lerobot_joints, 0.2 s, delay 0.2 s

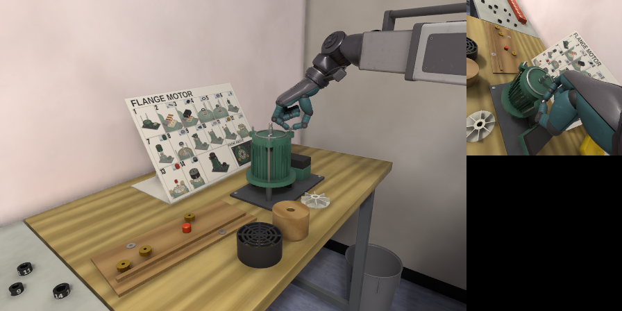R joints 28 92 99 34 -74 -65, 647 -199 988, 2 1 -100, 84 54 2, 0, tips 18 36 104, 19 59 104, 7 32 73, -8 29 66, -17 31 59. Torso joints 667. Base. Camera 296 501 1194, 58 -74 -33, -80 -60 -4
{"j1.pos": 28.3, "j2.pos": 91.9, "j3.pos": 98.6, "j4.pos": 34.2, "j5.pos": -74.1, "j6.pos": -65.1, "grip.pos": 0, "thumb_x.pos": 17.6, "thumb_y.pos": 35.6, "thumb_z.pos": 103.8, "index_x.pos": 18.8, "index_y.pos": 59.0, "index_z.pos": 104.2, "middle_x.pos": 6.7, "middle_y.pos": 32.3, "middle_z.pos": 72.5, "ring_x.pos": -8.0, "ring_y.pos": 29.2, "ring_z.pos": 66.5, "little_x.pos": -17.1, "little_y.pos": 30.9, "little_z.pos": 58.7, "t1.pos": 667.2, "forward.pos": 0.0, "left.pos": 0.0, "turn_left.pos": 0.0}

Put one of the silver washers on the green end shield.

{"j1.pos": 28.3, "j2.pos": 91.0, "j3.pos": 98.2, "j4.pos": 34.4, "j5.pos": -73.5, "j6.pos": -65.6, "grip.pos": 0, "thumb_x.pos": 17.0, "thumb_y.pos": 38.3, "thumb_z.pos": 102.0, "index_x.pos": 19.9, "index_y.pos": 53.5, "index_z.pos": 100.6, "middle_x.pos": 6.6, "middle_y.pos": 32.2, "middle_z.pos": 73.2, "ring_x.pos": -8.2, "ring_y.pos": 29.5, "ring_z.pos": 65.0, "little_x.pos": -16.1, "little_y.pos": 31.0, "little_z.pos": 60.0, "t1.pos": 667.2, "forward.pos": -0.1, "left.pos": 0.2, "turn_left.pos": 0.0}
